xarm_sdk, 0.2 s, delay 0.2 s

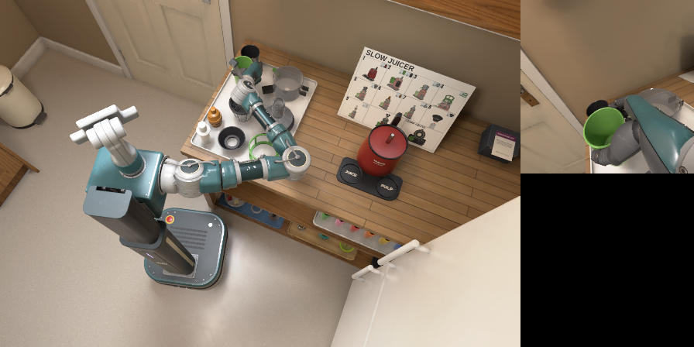R 606 -246 962, 59 55 -59, 68 -74 0, 74, tips 15 4 125, 21 93 126, 4 94 125, -13 90 122, -27 90 109. Base. Camera -340 -443 2151, 38 5 -92, 13 -99 0
arm.set_servo_cartesian([605.6, -246.0, 962.2, -179.6, -53.6, 42.3])
arm.set_gripper_position(654)
arm.move_thumb(15.4, 4.3, 124.7)
arm.move_index(21.1, 92.8, 125.8)
arm.move_middle(3.6, 93.7, 125.3)
arm.move_ring(-12.7, 90.4, 121.5)
arm.move_little(-27.3, 90.1, 108.9)
base.move(0.0, 0.0, 0.0)

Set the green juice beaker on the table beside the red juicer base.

arm.set_servo_cartesian([569.5, -285.0, 1023.3, -179.3, -53.6, 37.7])
arm.set_gripper_position(522)
arm.move_thumb(16.3, 25.9, 123.7)
arm.move_index(21.0, 81.1, 126.7)
arm.move_middle(3.8, 86.9, 125.3)
arm.move_ring(-12.4, 87.0, 121.6)
arm.move_little(-27.3, 90.1, 109.1)
base.move(0.1, -0.1, 0.0)
